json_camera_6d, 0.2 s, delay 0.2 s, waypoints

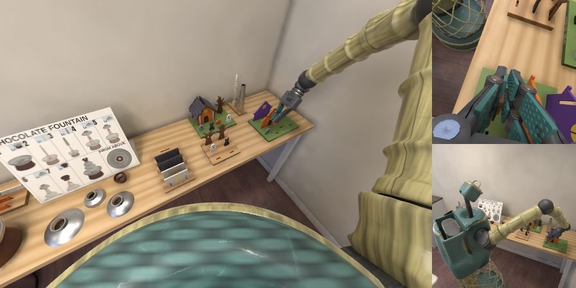R 324 -136 842, -49 73 47, -49 -68 54, 5. Base. Head -1 51. Camera 695, 0 -63 -78
{"arm": {"position": [0.324, -0.136, 0.842], "rotation": [-0.720, -0.033, -0.693, -0.493, -0.679, 0.544], "gripper": 0.005}, "base": [0.000, 0.000, 0.000], "head": [-0.016, 0.895]}

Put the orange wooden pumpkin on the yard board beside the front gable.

{"arm": {"position": [0.366, -0.150, 0.866], "rotation": [-0.724, -0.033, -0.689, -0.491, -0.677, 0.548], "gripper": 0.000}, "base": [0.000, 0.000, -0.001], "head": [-0.008, 0.895]}
